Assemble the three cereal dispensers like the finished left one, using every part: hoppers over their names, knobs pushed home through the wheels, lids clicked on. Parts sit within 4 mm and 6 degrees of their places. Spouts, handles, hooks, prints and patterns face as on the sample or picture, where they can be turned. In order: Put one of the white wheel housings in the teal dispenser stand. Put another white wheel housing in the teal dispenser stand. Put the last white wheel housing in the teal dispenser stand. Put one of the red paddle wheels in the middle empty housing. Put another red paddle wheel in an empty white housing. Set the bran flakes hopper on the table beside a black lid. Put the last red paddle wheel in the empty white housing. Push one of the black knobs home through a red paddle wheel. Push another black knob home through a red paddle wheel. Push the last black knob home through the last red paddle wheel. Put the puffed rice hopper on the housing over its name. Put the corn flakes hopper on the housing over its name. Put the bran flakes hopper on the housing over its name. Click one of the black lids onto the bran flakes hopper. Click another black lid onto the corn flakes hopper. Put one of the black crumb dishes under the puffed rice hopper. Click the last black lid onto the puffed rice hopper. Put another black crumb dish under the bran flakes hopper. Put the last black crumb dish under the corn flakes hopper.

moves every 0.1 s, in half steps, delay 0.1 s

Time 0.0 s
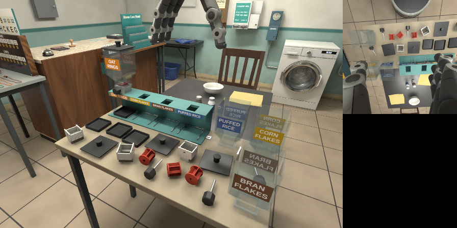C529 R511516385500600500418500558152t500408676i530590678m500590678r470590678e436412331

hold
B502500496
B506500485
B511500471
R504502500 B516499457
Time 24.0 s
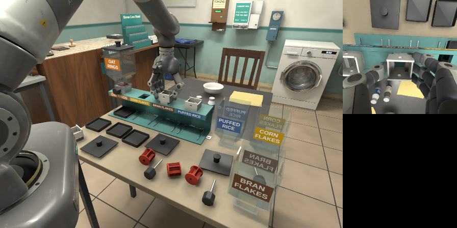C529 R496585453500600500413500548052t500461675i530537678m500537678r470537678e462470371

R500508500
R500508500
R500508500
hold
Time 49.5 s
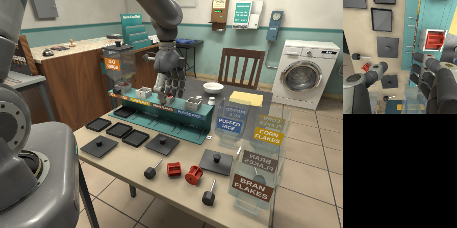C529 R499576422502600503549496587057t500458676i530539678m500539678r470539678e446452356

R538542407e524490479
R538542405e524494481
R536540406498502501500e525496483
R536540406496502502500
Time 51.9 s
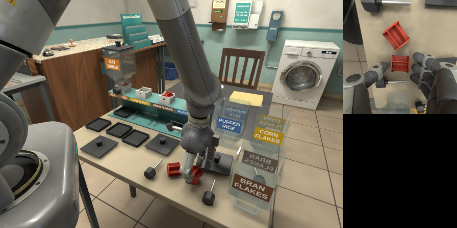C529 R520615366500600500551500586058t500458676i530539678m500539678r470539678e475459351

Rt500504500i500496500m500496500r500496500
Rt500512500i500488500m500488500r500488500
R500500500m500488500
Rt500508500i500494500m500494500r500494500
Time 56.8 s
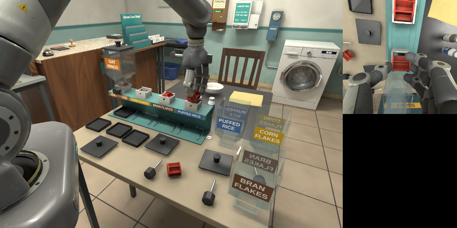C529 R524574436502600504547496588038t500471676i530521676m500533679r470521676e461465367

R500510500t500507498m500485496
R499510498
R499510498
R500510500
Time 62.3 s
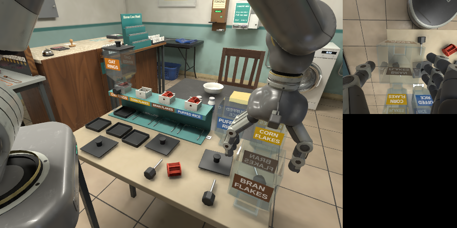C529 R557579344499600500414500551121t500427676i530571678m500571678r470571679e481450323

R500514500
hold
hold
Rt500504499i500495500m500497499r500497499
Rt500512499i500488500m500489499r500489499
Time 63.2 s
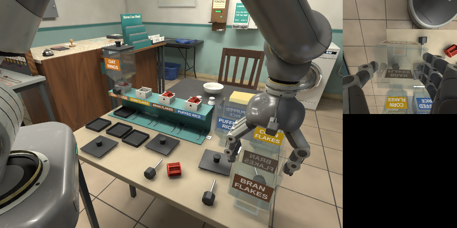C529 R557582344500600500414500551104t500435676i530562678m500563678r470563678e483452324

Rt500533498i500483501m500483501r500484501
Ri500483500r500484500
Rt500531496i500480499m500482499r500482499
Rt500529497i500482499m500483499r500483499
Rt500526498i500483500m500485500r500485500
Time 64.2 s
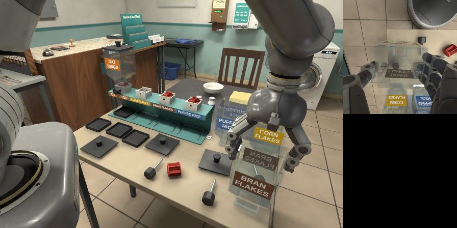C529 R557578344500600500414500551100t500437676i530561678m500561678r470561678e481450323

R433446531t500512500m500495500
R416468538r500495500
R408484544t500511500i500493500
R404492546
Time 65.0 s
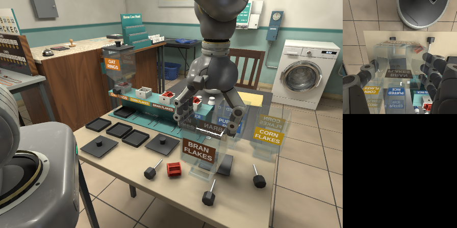C529 R522565360500600500414501551101t500437676i530561678m500561678r470562678e454439317

R405494543
R403494544
R403494544
R406494545
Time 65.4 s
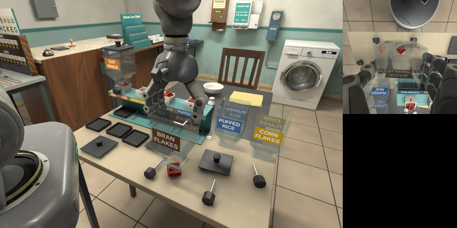C529 R501564371500600500414501552101t500437676i530561678m500561678r470562678e445437314

R406494545
R406496545
R404496546
R406498545
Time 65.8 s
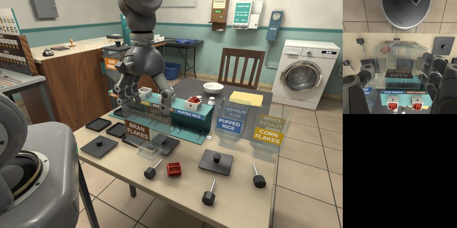C529 R480564381500600499414501551101t500437676i530561678m500561678r470562678e440436312

R409510541
R416524538
R435548532
R455564522
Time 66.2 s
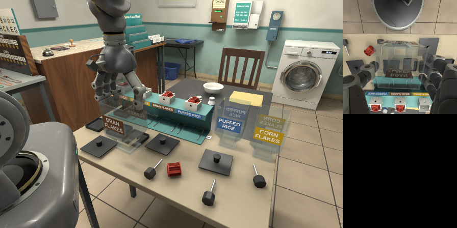C529 R460566390500600499414501551101t500437676i530561678m500561678r470562678e439436316

R476562510501500502500
R493546503
R500524500
hold
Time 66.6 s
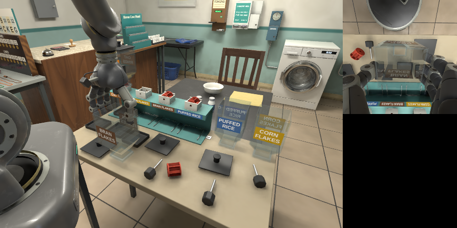C529 R453579394500600499414501552101t500437676i530561678m500561678r470562678e443439326

hold
hold
hold
hold
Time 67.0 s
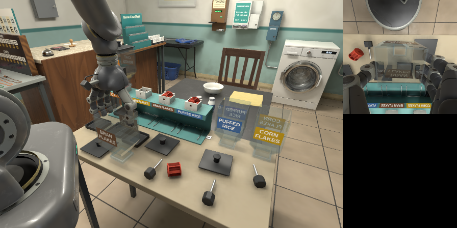C529 R453580394500600499414500552101t500437676i530561678m500561678r470562678e443439327

R500504500
R500508500
R500508500
R502506499
R501504497
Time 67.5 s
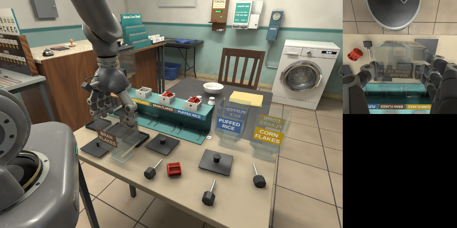C529 R453581394500600499414500551101t500437676i530561678m500561678r470562678e444439328

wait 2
R500502500t500510500i500494500m500495500r500495500
Rt500503500i500498500m500498500r500498500
Rt500499500i500501500m500501500r500501500
Rt500498500i500502500m500502500r500502500
Rt500497500i500503500m500503500r500503500
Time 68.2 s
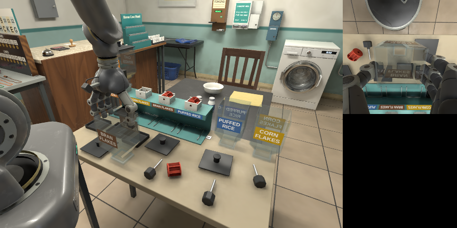C529 R454582394500600499414500551105t500435676i530563678m500563678r470564678e444439329

Rt500496500i500504500m500504500r500504500
Rt500494500i500505500m500505500r500505500
Rt500496500m500503500r500503500
Ri500502500
hold
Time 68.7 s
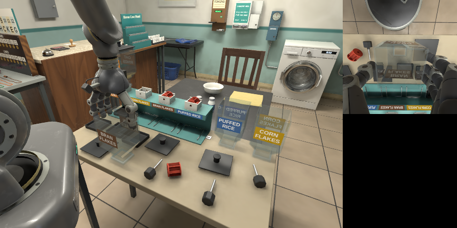C529 R454582394500600499414500552114t500431676i530568678m500568678r470568678e444439329

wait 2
R500498500
R500482500
R502464499t500505500i500495500m500495500r500495500
R510450493500496500500t500513500i500488500m500488500r500488500
R524444490500490500500i500488500m500488500r500488500
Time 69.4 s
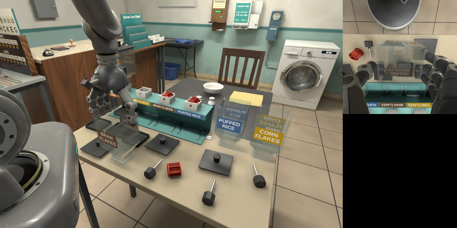C529 R454578394500600500414500552112t500431676i530567678m500567678r470567678e443438326

R552452480500482500500i500488500m500487500r500488500
R580464468498476501500i500488500m500488500r500488500
R593474462498476501500t500504500i500488500m500488500r500488500
R593478464499476498500t500506500i500488500m500488500r500488500
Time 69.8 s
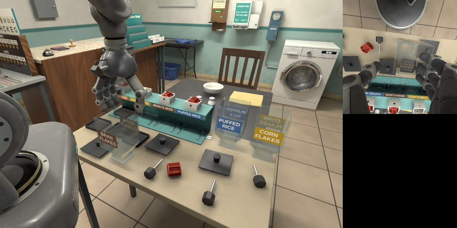C529 R465568389499600500408500540086t500442676i530552678m500552678r470552678e440436316

R592480465499476498500t500508500i500495500m500495500r500495500
R593482462499476498500t500511500i500495500m500495500r500495500
R593494462500474500500t500512500i500497500r500497500
R589508464500474500500t500503500m500497500
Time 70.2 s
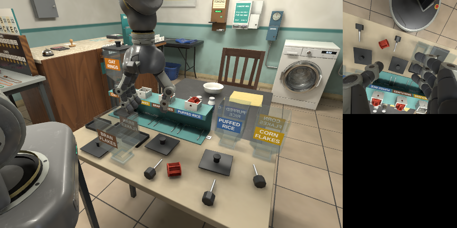C529 R485563380500600500403500522069t500449676i530543678m500542678r470542678e442436313

R574534470499474498500t500512498i500491499m500492499r500491499
R556558478499476498500t500502500i500499500m500499500r500499500
R531574487499480498500t500512498i500495499m500495499r500495499e542514543
R515582494499484498500t500499501i500503501m500503501r500503501
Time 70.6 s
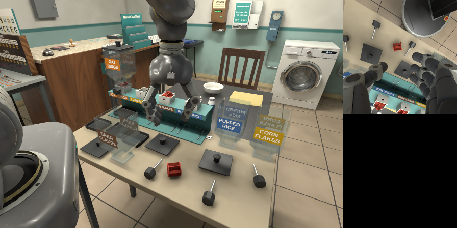C529 R502570374499600500400499503054t500459675i530536678m500536678r470536678e450438318

R504584498501486497500
R500584500501488497500t500496501
R498584501501488497500
R496580502502490499500
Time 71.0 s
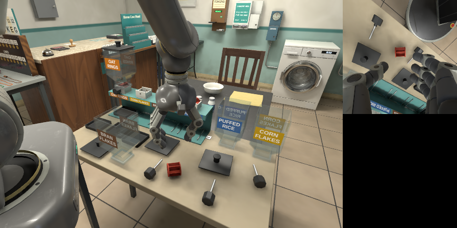C529 R504589373500600499400500491056t500459676i530539678m500539678r470539678e461443328

R497564499500492500500
R499544498500494500500
R498522501502496499500
R498506501
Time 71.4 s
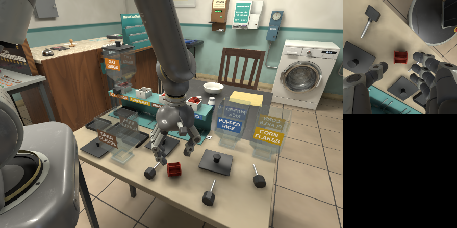C529 R504603373500600499401499485057t500459676i530539678m500539678r470539678e470449336

R499500498
hold
R500502500
R500512500
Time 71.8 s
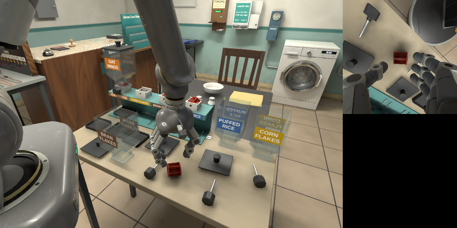C529 R504604373500600500401500484057t500459676i530539678m500539678r470539678e470449336

R500524500
R501534502
R501538502
R500534500
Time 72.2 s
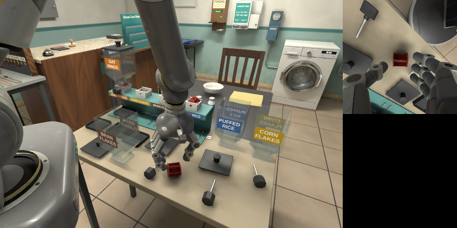C529 R504609373500600500401500484057t500459676i530539678m500539678r470539678e473452339

R499528498
R499514498
R500504500
hold
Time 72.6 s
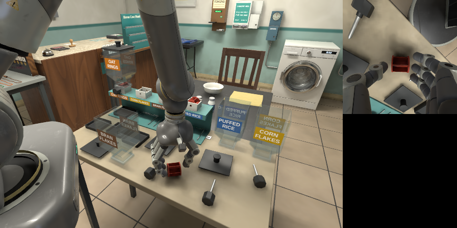C529 R504615373500600500401500484057t500459676i530539678m500539678r470539678e477455343

Rt500509500i500491500m500491500r500491500
Rt500512500i500487500m500487500r500487500
Rt500512500i500487500m500488500
Rt500504499i500497499m500497499r500497499
Rt500514496i500495498m500493498r500495498
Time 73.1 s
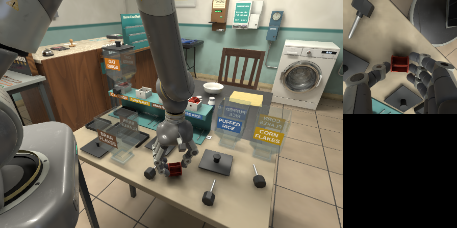C529 R504615373500600500401500484040t500467676i530528679m500531679r470528679e477455343

Rt500524491i500491496m500486495r500490496
Rt500524491i500490497m500484495r500489497
Rt500522492i500490497m500478494r500490497
Rt500517494i500495499m500474493r500495499
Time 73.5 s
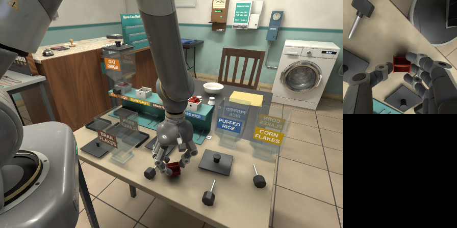C529 R504615373500600500401500484038t500474674i530520675m500536679r470520675e477455343

Rt500513496m500476494r500498500
Rt500511497i500501501m500479495r500501501
R500490500t500507498i500503501m500481496r500503501
R500472500t500506499i500504502r500504502
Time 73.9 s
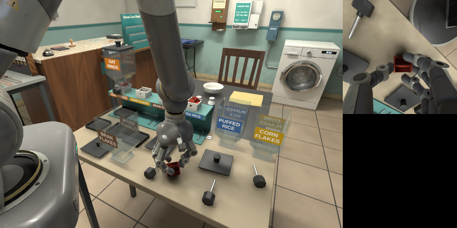C529 R504615373500600500401500484038t500475674i530516674m500537679r470515675e477455343

R497452508500496500500t500505499m500483496e467472479
R492432521500486500500t500505499i500503501m500484497r500503501
R482426545500478500500t500505499
R474436566500476500500t500504499i500502501m500486497r500502500
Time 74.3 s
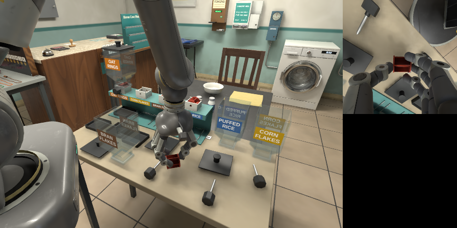C529 R503605375500600500402500479039t500473675i530519676m500535679r470519676e470450338

R470448583498476501500r500502500
R467458590498478501500i500502501m500486497
R465464591500478500500i500501500m500485496
R464464589500478500500
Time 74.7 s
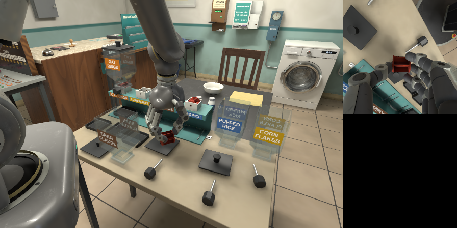C529 R496592392500600499408500462039t500471676i530521677m500534679r470521676e464447338

R465464591500478500500e485510530
R465466591501478502500t500508497i500499499r500499500e487512532
R465466591501478502500t500510497m500485496
R465464591502478499500
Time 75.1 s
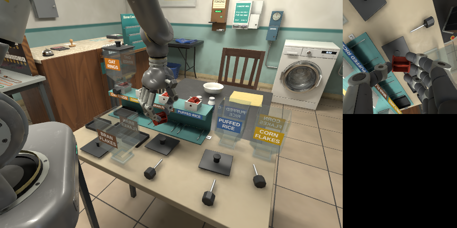C529 R489584412500600499415500447039t500470676i530522677m500533679r470522676e461449345

R465464591502478499500t500511497i500499500m500484496r500498500
R465464591500478500500
R465466591500478500500
R464466589503480501500
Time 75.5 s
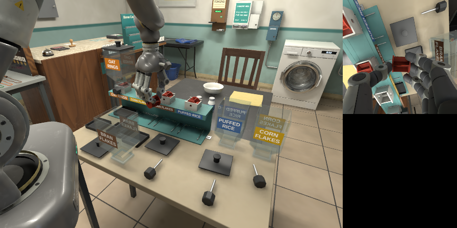C529 R481576433500600499426500433038t500471676i530520676m500533679r470520676e460454353

R464466589503480501500t500510497m500485496
R467466590500478500500t500509498m500486497r500501500e488538553
R469476585500478500500e496544552
R469490574502480499500i500501500m500485496e523550543
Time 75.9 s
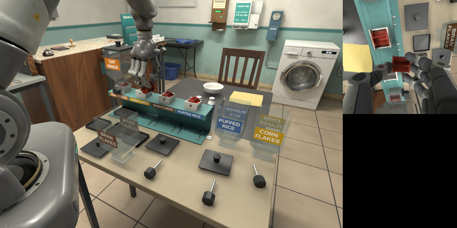C529 R474568453500600499438499422038t500471676i530520676m500533679r470519676e459462364

R475498563502482499500t500508498r500501500e546558537
R487512545503486501500m500486496e542552528
R494528527503490501500t500507498e528538519
R496522511502494499500m500485496e515520509
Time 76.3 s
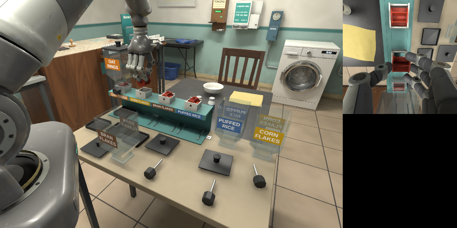C529 R468568468500600499449499414038t500471676i530521676m500533679r470520676e466474373

Rt500508498e505504502
R499500498
hold
hold
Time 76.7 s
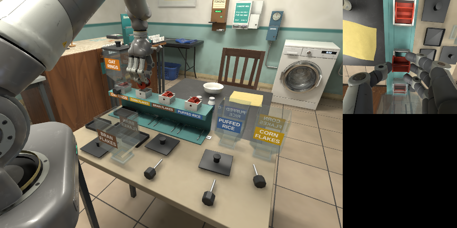C529 R468571469501600500452500413039t500470676i530521676m500533679r470521676e468476374

R497502499499498503500
R495504498495498504500e516516506
R497506499e516518506
R500510500e508510503
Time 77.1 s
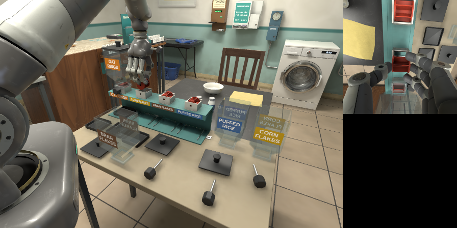C529 R467572469499600498452497412039t500470676i530521676m500533679r470521676e469478374

R499510498
R499508498
R502510499
R500510500
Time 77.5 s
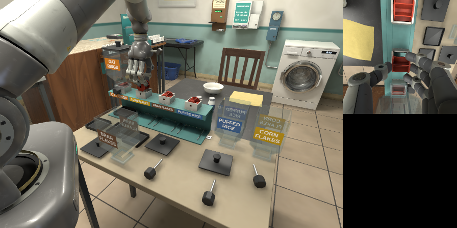C529 R467574469499600498452497412039t500470676i530521676m500533679r470521676e470479375

R500510500
R499510498
R499510498
R500508500
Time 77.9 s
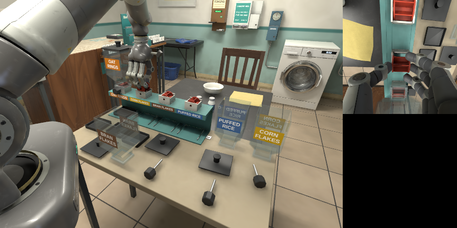C529 R467576469499600498452497412039t500470676i530521676m500533679r470521676e471480375

R500508500
R500510500
R501510497
R502510499
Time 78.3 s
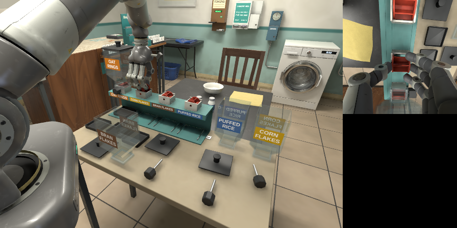C529 R467579469499600498452497412039t500470676i530521676m500533679r470521676e471481376

R500508500
R500508500
hold
R500502500
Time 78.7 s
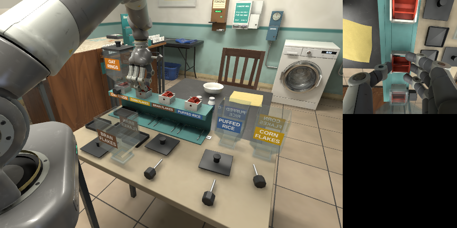C529 R467581469499600498452497412038t500470676i530521676m500532679r470521676e471482376

hold
Rt500509497m500487497
Rt500507498m500489498
Rt500503499m500496499
Rt500499500i500501500m500501500r500501500
Rt500498500i500502500m500502500r500502500
Rt500496500i500504500m500503500r500504500
Rt500495500i500505500m500503500r500505500
Rt500491500i500512501m500508499r500512501
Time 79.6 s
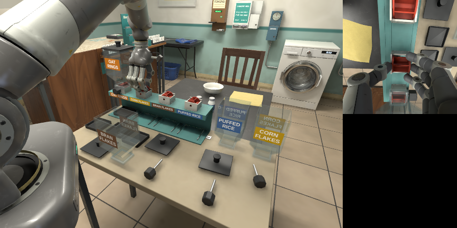C529 R467581469499600498452497412043t500468676i530523676m500535679r470522677e471482376

Ri500511501m500506499r500512501
Rt500496500i500512502m500503500r500513502
Ri500510502r500511502
R498500496t500504500i500501502m500497500r500502502
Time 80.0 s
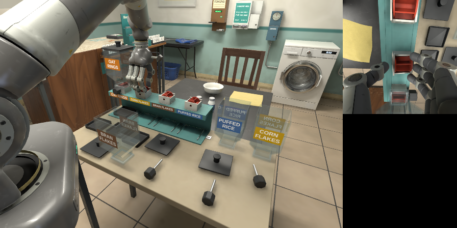C529 R467581469499600498452498412058t500461676i530532677m500542678r470532677e471482376

R497484493t500505500i500497501m500499500r500498501
R495466489500502500500t500505500r500496501
R497448467500506500500t500505500i500497500
R498444440499510498500t500506498i500497499m500495499r500497499
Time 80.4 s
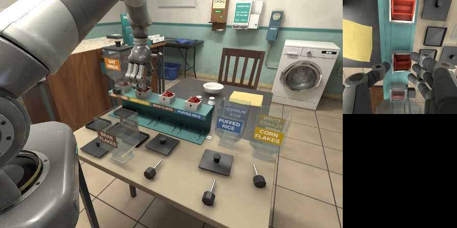C529 R467577468499600498452498412053t500465676i530531678m500541678r470532678e471479374

R523464422499512498500t500502500i500499500m500497500r500499500
R551492417500512500500t500501500m500489500
R572514419499512503500t500506499i500496499m500497499r500496499
R575522422498512501500t500500501i500499500m500498500r500501500
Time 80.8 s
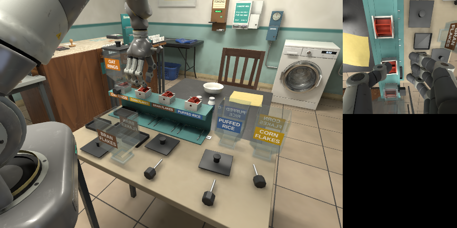C529 R472569452500600499444499417045t500468675i530529678m500537678r470529678e473466361

R573524423500510500500t500501500m500499500r500499500
R573524423500510500500t500498501i500502501m500495501r500502501
R576522424500512500500m500495500r500501500
R574524425500512500500i500501500
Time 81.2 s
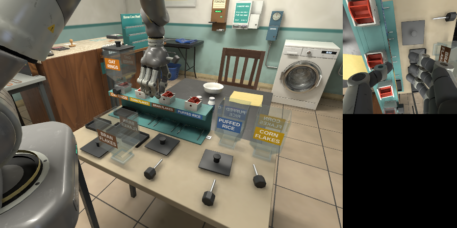C529 R488575435499600499438499422039t500470676i530528678m500533678r470528678e480460348

R574524425497510499500
R574524425497510499500
R574524425500510500500
R574524425500510500500
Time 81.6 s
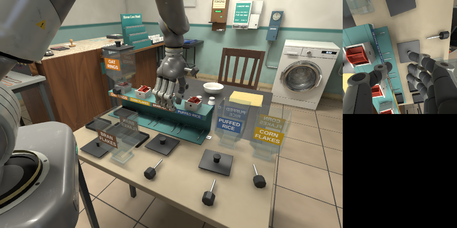C529 R505580418499600499431499427037t500469676i530529678m500530678r470529678e484458338

R576524424500512500500
R574524425500512500500
R574524425499510498500
R574524425499510498500
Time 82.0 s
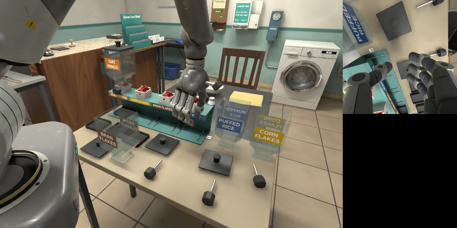C529 R521585401499600499425499434037t500469676i530529678m500530678r470529678e489457329

R574524425500512500500e535514455
R574524425500512500500e538518451
R576522424500510500500e537520449
R574522425499510498500e538524447
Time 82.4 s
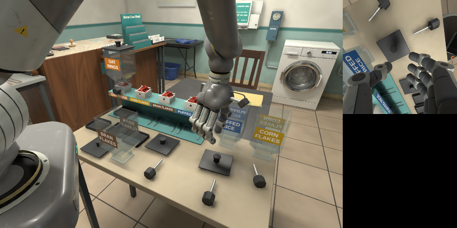C529 R538591384499600499420499440037t500469676i530529678m500530678r470529678e496460319

R574524425499512498500e535524450
R574526425500512500500e534530448
R576526428502512499500e540538441
R576530433501510497500e542548441
